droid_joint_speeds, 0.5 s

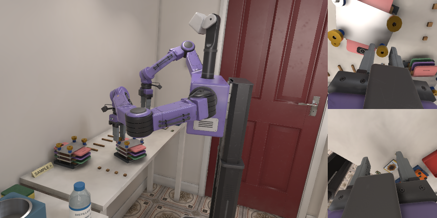R joints 160 41 20 127 -36 -68 26, 402 -240 167, 0 0 -100, 61 -79 0, 60. L joints 79 46 98 113 -59 -115 -103, 452 139 106, 0 0 -100, 45 89 0, 34. Torso joints 740. Base. Camera 123 1192 566, 11 -96 -27, -99 -13 6

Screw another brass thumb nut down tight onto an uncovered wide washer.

[0.00, 0.00, 0.00, 0.00, 0.00, 0.00, 0.00, 0.37, 0.26, 0.01, -0.28, 0.00, 0.02, 0.23, 2.01, 0.64, 0.000, 0.000, 0.000, 0.000]
